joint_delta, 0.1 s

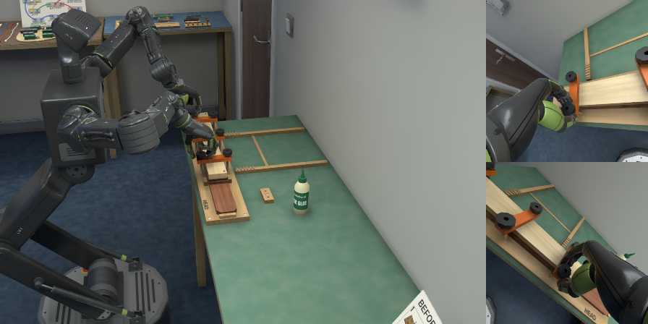R joints 120 55 -112 136 68 -69 77, 405 -163 101, 0 0 -100, 99 15 0, 37, tips 15 20 124, 24 73 125, 6 72 125, -10 40 66, -21 39 60. L joints 130 36 -121 132 76 -82 118, 407 158 102, -1 0 -100, -90 -44 1, 24, tips 19 -27 124, 24 -66 125, 6 -67 125, -10 -40 61, -21 -40 55. Torso joints 339. Base. Camera 235 -1685 916, 17 86 -48, 98 -20 0

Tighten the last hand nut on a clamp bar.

R502500501499503499498500t500500500i500500500m500500500r500500500l500500500 L509616484534433648210486t494488497i499506499m500506498r500500497l500500498 T499 B500500500
